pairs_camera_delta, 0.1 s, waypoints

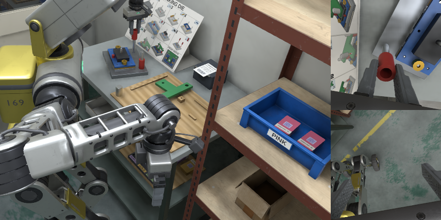R -29 165 839, -10 76 64, 16 65 -74, 110. L -150 -387 1742, -10 76 65, -83 29 -48, 25. Base. Camera 985, 10 -76 -65

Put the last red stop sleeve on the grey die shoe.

R: position x=+1 y=-1 z=+1 | L: position x=-2 y=+17 z=+15 rotation rx=+0.6 ry=-0.2 rz=+0.3 grip=-25 | base forward=+0 left=+0 turn_left=+0.0
